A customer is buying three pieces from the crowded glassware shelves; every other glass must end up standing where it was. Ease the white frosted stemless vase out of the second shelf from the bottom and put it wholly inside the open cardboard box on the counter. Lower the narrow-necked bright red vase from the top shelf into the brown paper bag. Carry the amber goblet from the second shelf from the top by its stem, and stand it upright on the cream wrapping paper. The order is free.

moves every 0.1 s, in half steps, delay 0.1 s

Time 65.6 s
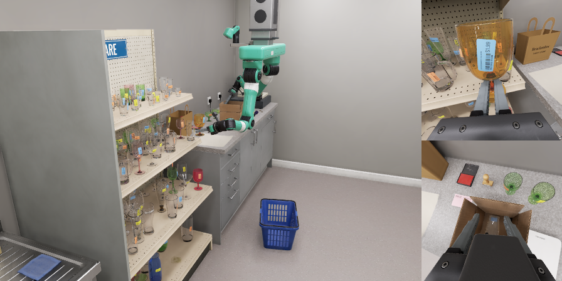C518 R525652977445583494516518597057e583622932 L471650767420531552554501584008e552641783

R503418503506496524500 L537532632502514501500
R502438501506496518500 L537536639502514501500
R502456501504498514500 L535538640500514500500
R500476500 L534538639500516500500
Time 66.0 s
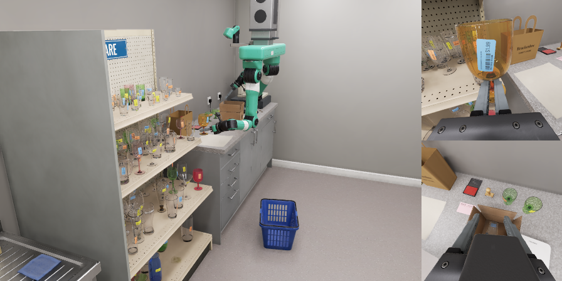C518 R525639977435576496512516598057e586622933 L477655788424531558561500580008e560643796

L534538636501514498500
L532536632501514498500
L533534628500514500500
L531534624500512500500
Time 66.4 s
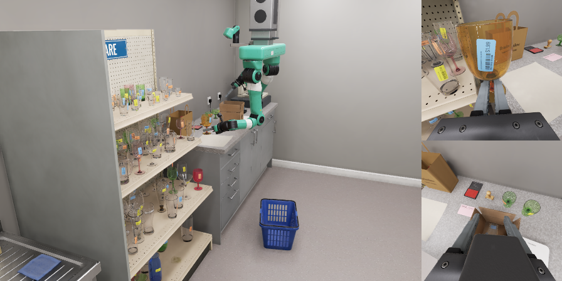C518 R525637977433574496512516598057e586622934 L482661810429531563566500575008e571641807

L529532620502512501500
L529532617502512501500
L529532614502512501500
L529532614500512500500
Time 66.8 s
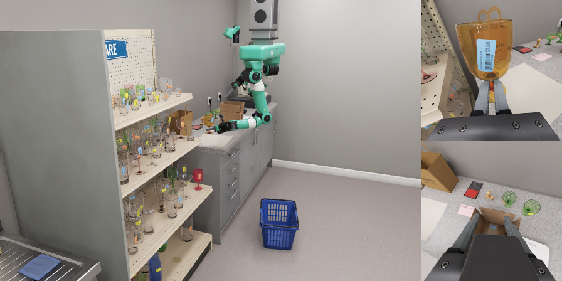C518 R525637977433574496512516598057e586622934 L486666829433531568571500570008e583638806

L529532614500512500500
L527532613500512500500
L527534607500510500500
L521540592500510500500
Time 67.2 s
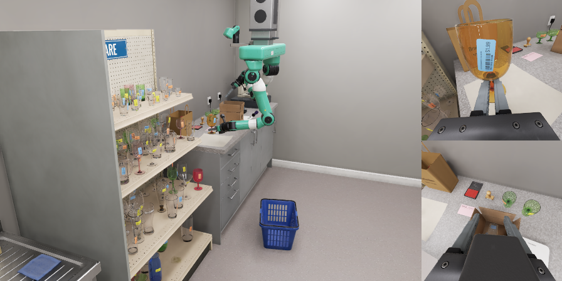C518 R525637977433574496512516598057e586622934 L491672847438531572576500565008e588637794

L519546577
L511552554500506500500
L509556536
L503554518
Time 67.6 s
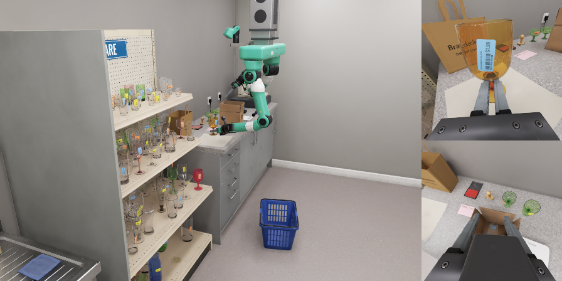C518 R525637977433574496512516598057e586622934 L494679859441531574578500562008e582639786

L502550507
L500538500
L500526500
L500514500
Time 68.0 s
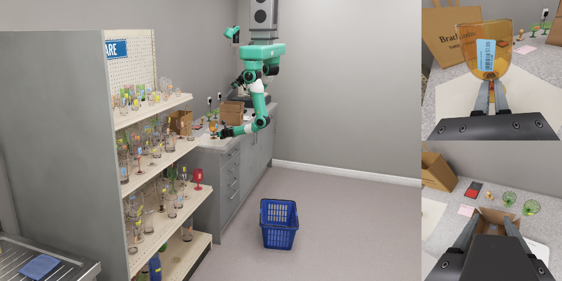C518 R525637977433574496512516598057e586622934 L494686860441531575579500562008e578640786

L500508500
hold
hold
hold
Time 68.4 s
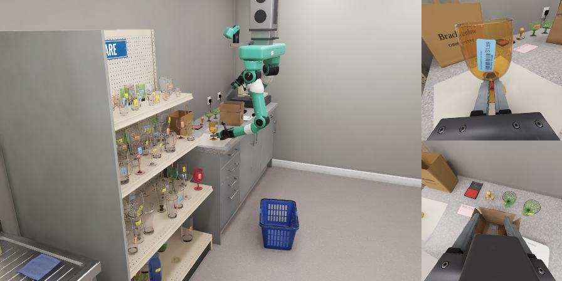C518 R525637977433574496512516598057e586622934 L494688860441531575579500562008e577640787

hold
L500504500
L500508500
L500512500
L500514500
L500516500
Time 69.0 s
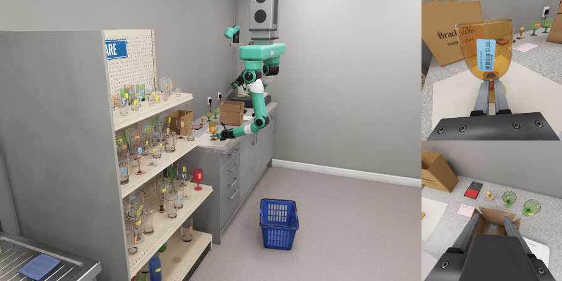C518 R525637977433574496512516598057e586622934 L494689860441531575579500562008e576640787

L500516500
L500514500
L500514500
L500500500
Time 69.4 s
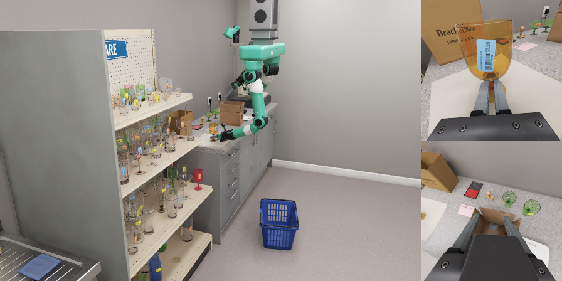C518 R525637977433574496512516598057e586622934 L494691860441531575579500562008e575640788

hold
L501500498
hold
hold
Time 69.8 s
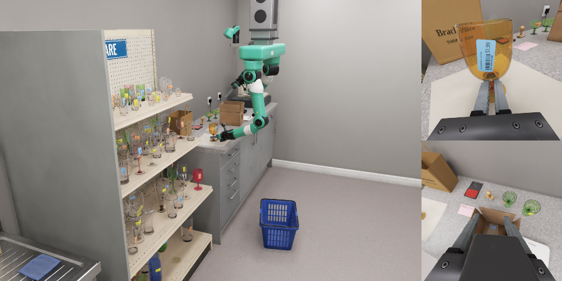C518 R525637977433574496512516598057e586622934 L494691860441531575579500562008e576640787

hold
L500500500500500500540
L500500500500500500540
L500500500500500500540
L500500500500500500540
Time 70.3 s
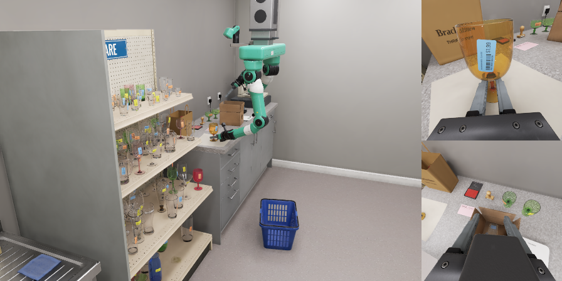C518 R525637977433574496512516598057e586622934 L494691860441531575579500562024e576640787

L500500500500500500529
hold
hold
hold
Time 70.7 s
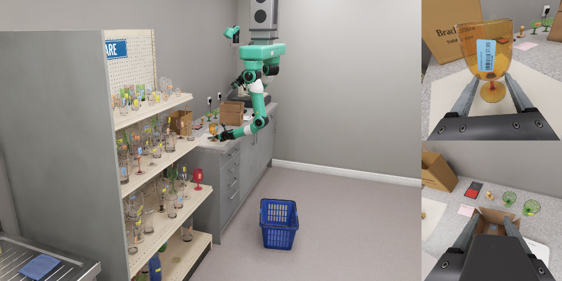C518 R525637977433574496512516598057e586622934 L494691860441531575579500562060e576640787

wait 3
L503500497
L506498492
L514496483
L521494476
L527492465
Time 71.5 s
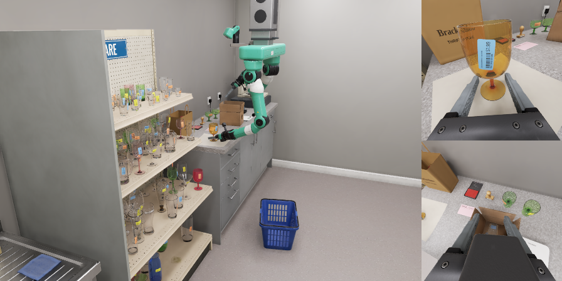C518 R525637977433574496512516598057e586622934 L495690859441531575579500562060e577640787

L535488456
L540484447
L544480443
L546478440
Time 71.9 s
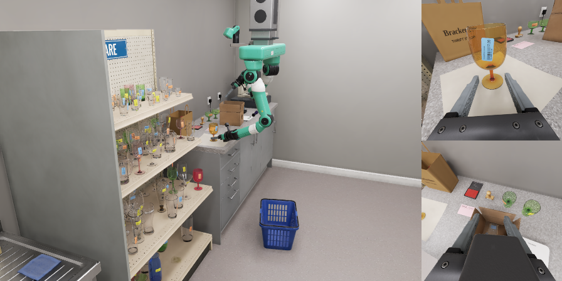C518 R525637977433574496512516598057e586622934 L501689852441531574579500562060e584638787

L546476440
L544478445
L536480455
L527486468
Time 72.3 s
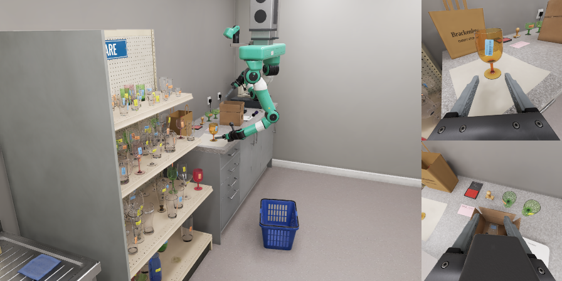C518 R525637977433574496512516598057e586622934 L508685842441531574578500562060e595634798

L518490479
hold
hold
hold
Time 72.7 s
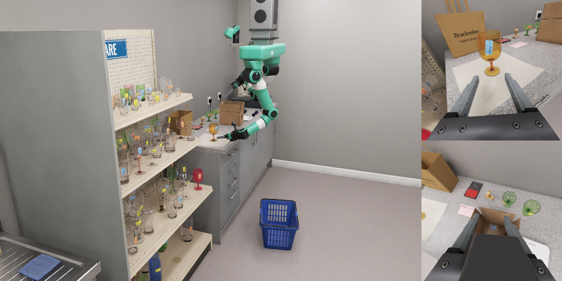C518 R525637977433574496512516598057e586622934 L511683839441531574578500562060e595632812

hold
hold
hold
hold
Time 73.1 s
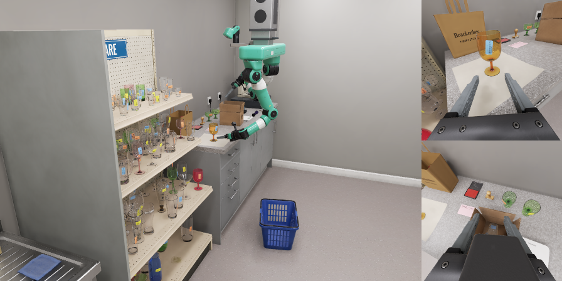C518 R525637977433574496512516598057e586622934 L511683839441531575579500562060e595632812

hold
hold
hold
hold
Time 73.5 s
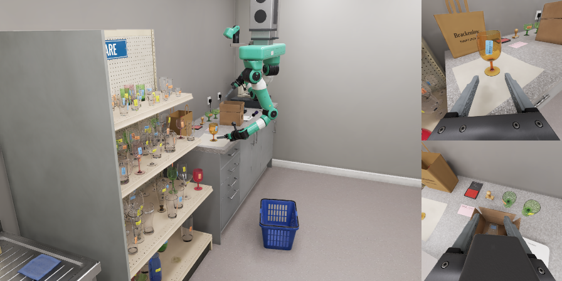C518 R525637977433574496512516598057e586622934 L511683839441531575579500562060e595632812

done
